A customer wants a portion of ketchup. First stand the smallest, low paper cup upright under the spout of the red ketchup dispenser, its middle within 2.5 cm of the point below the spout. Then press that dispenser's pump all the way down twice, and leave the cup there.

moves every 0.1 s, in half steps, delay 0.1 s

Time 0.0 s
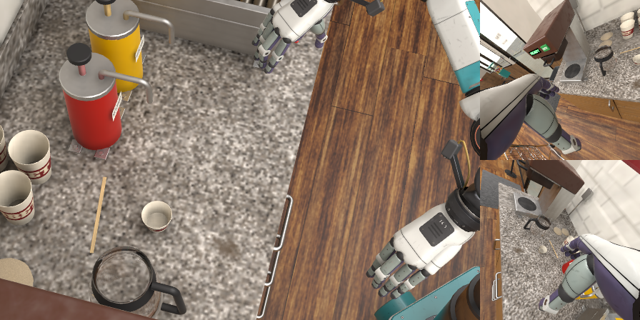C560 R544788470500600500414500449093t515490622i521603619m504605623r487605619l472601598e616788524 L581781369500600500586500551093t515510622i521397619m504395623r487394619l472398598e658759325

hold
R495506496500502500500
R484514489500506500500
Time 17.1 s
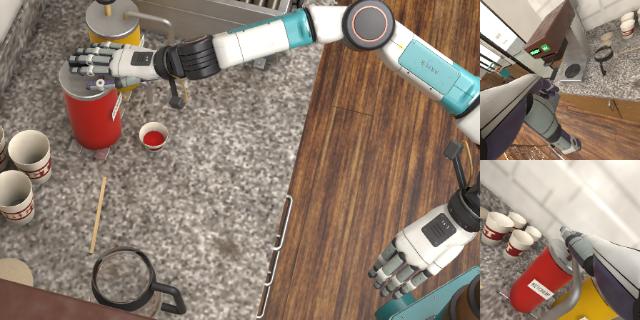C560 R459839483463593507409463517028t555604574i528641591m504653593r482644590l461620581e579793493 L582781369500600500586500551093t515510622i521397619m504395623r487394619l472398598e658759325

R504456505i497497504m502489512
R508438504m501492509
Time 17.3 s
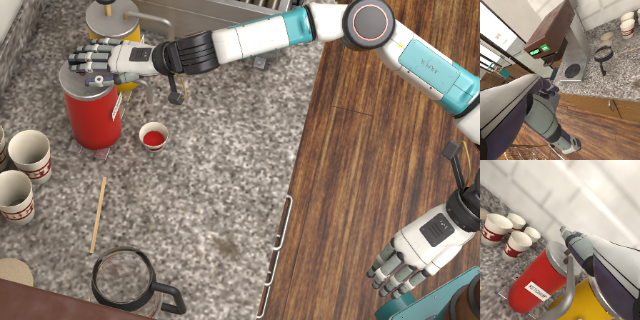C560 R459833484465593507408464517024t555604574i527638595m505648599r483639595l461620581e579792492 L581781369500600500586500551093t515510622i521397619m504395623r487394619l472398598e658759325

R520430502i498498502m501492508r500494506
R537430502i500501498m500492507
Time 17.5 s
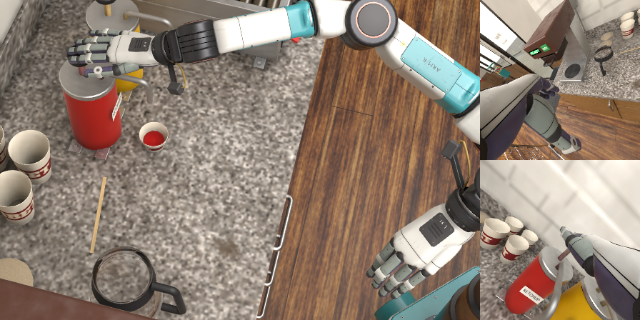C560 R460827484467594507408466517022t555604574i525637596m506645602r483637598l461620581e580791492 L581781369500600500586500551093t515510622i521397619m504395623r487394619l472398598e658759325

R565444502i501503496m499501498r500502497
R588462502m499507493r500506494
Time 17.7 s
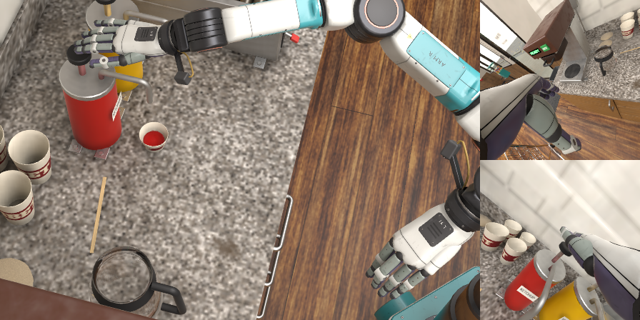C560 R468819484467594506407467517020t555604574i526638594m506640607r483634600l461620581e586786499 L581781369500600500586500551093t515510622i521397619m504395623r487394619l472398598e658759325

R599472504i501502498m499509491r499507493
R600478501m499506494r499504495e566518575
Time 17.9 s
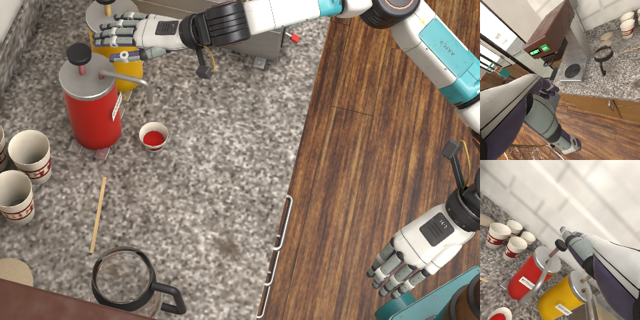C560 R476816484467594506407467517024t555604574i526639593m505645602r483639596l461620581e590786503 L581781369500600500586500551093t515510622i521397619m504395623r487394619l472398598e658759325

R594482500
R580486498r500501498
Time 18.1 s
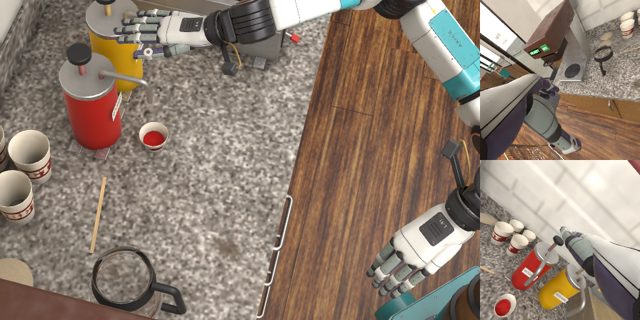C560 R489814485467594506407466517026t555604574i527640592m504650598r482641593l461620581e600791516 L581781369500600500586500551093t515510622i521397619m504395623r487394619l472398598e658759325

R556490500r500500499
R533494500m500501499
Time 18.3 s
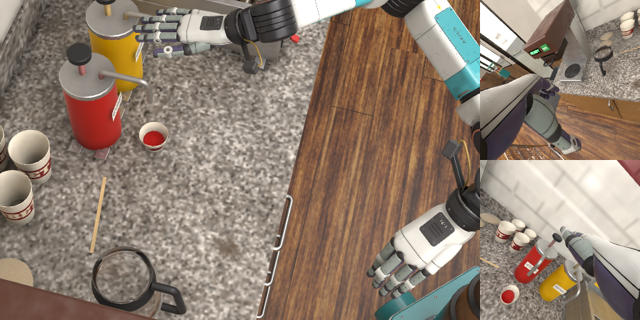C560 R496812485467594506407467517026t555604574i527640592m504650597r482642593l461620581e603795520 L581781369500600500586500551093t515510622i521397619m504395623r487394619l472398598e658759325

R516498501
hold
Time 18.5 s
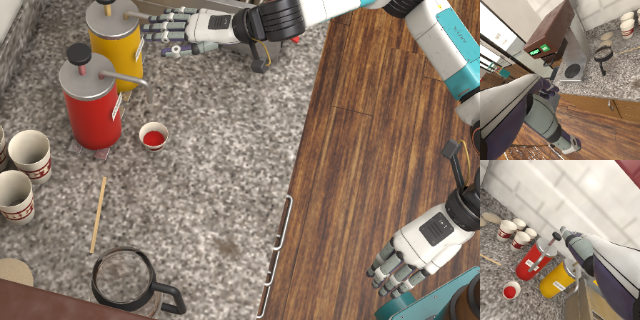C560 R497812485468594506407467517026t555604574i527640592m504650597r482641592l461620581e604796521 L581781369500600500586500551093t515510622i521397619m504395623r487394619l472398598e658759325

Rm500499500
hold
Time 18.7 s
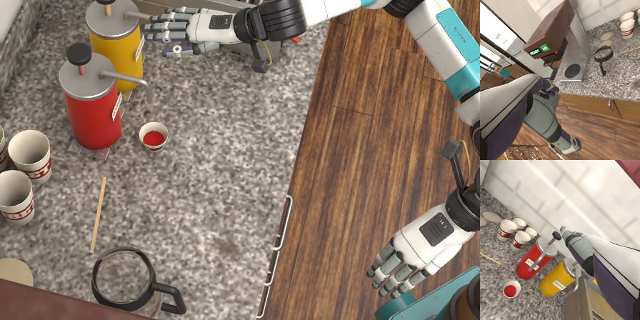C560 R497812485468595506407467517026t555604574i527640592m504650597r482641592l461620581e604796521 L581781369500600500586500551093t515510622i521397619m504395623r487394619l472398598e658759325

hold
hold
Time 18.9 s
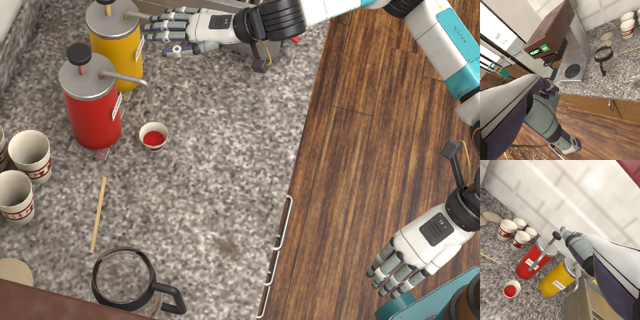C560 R497812485468595506407467517026t555604574i527640592m504649597r482641592l461620581e604796521 L581781369500600500586500551093t515510622i521397619m504395623r487394619l472398598e658759325

hold
Rm500500501
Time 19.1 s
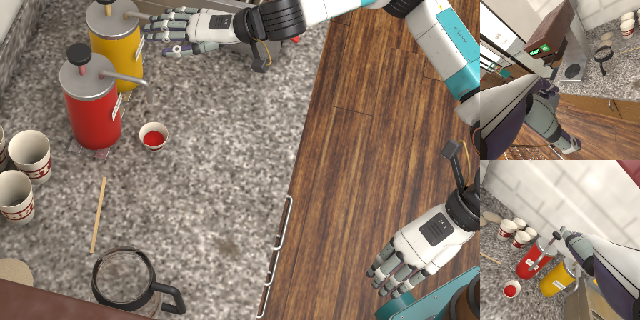C560 R497812485468595506407467517026t555604574i527640592m504649597r482641592l461620581e604796521 L581781369500600500586500551093t515510622i521397619m504395623r487394619l472398598e658759325

hold
Rm500501500
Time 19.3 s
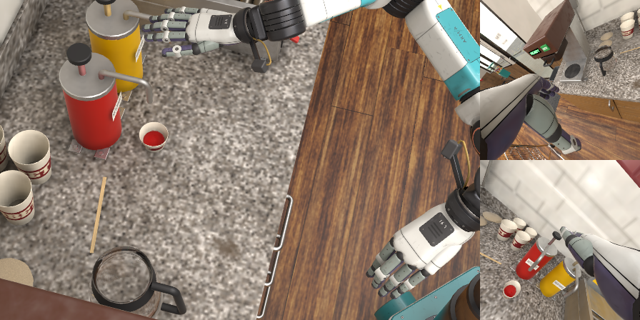C560 R497812485468595506407468517026t555604574i527640592m504649597r482641592l461620581e604796521 L581781369500600500586500551093t515510622i521397619m504395623r487394619l472398598e658759325

hold
hold
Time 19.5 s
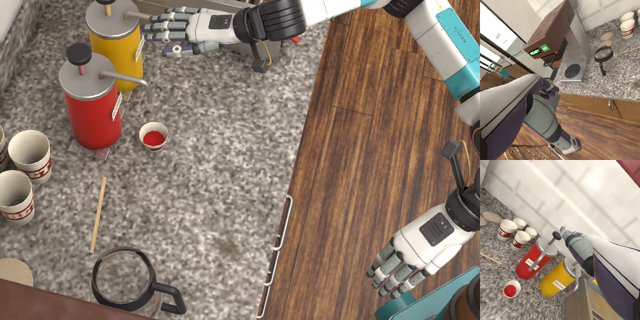C560 R497812485468595506407468517026t555604574i527640592m504650597r482641592l461620581e604796521 L581781369500600500586500551093t515510622i521397619m504395623r487394619l472398598e658759325

hold
hold
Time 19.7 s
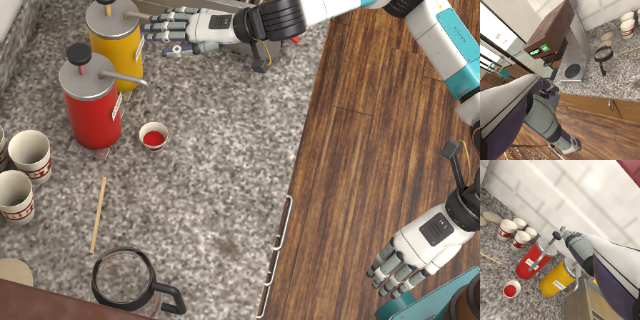C560 R497812485468595506407468517026t555604574i527640592m504650597r482641592l461620581e604796521 L581781369500600500586500551093t515510622i521397619m504395623r487394619l472398598e658759325

hold
hold
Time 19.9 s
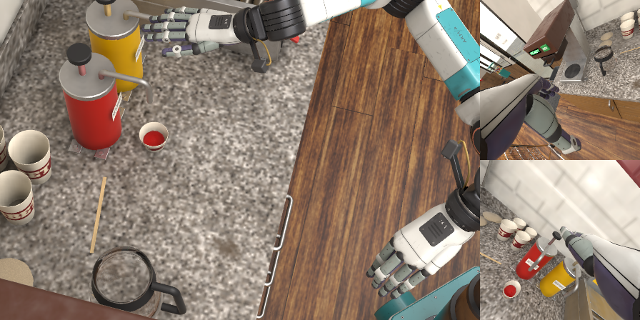C560 R497812485468595506407467517026t555604574i527640592m504650597r482641592l461620581e604796521 L581781369500600500586500551093t515510622i521397619m504395623r487394619l472398598e658759325

done
